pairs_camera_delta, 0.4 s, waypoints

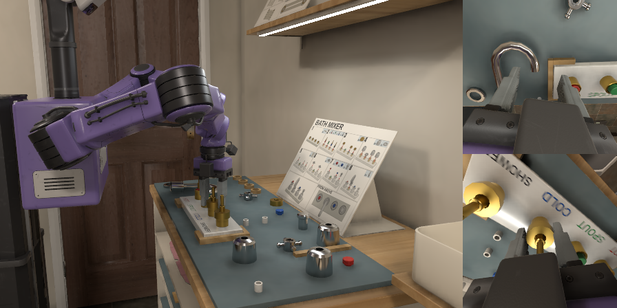R -49 130 1119, 1 99 17, -91 -7 42, 40. L -61 36 1357, 1 98 18, 7 18 -98, 60. Base. Camera 395, -1 -98 -17

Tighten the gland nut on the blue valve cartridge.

R: position x=+0 y=+0 z=+0 rotation rx=+0.5 ry=+41.9 rz=+7.4 grip=-10 | L: position x=+0 y=+0 z=+0 | base forward=+0 left=+0 turn_left=+0.0
